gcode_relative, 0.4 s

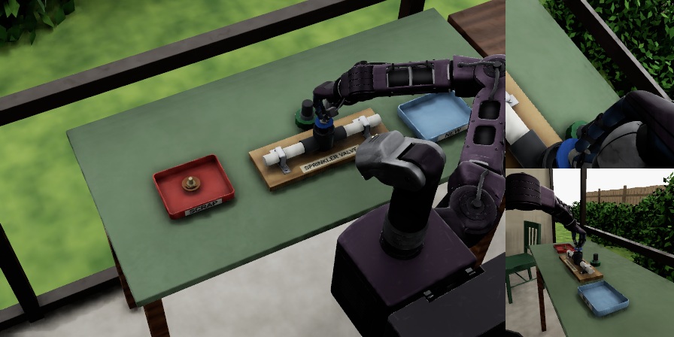R 543 -192 125, 0 0 -100, 99 14 0, 2, tips 12 32 105, 18 46 106, 4 47 106, -11 40 102, -23 42 92. Base. Camera -408 508 1388, 55 -30 -78, -49 -87 -2

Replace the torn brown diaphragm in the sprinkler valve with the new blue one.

G91 G1 X0.0 Y0.8 Z-0.2 A-0.1 B0.1 C0.3 S0.0
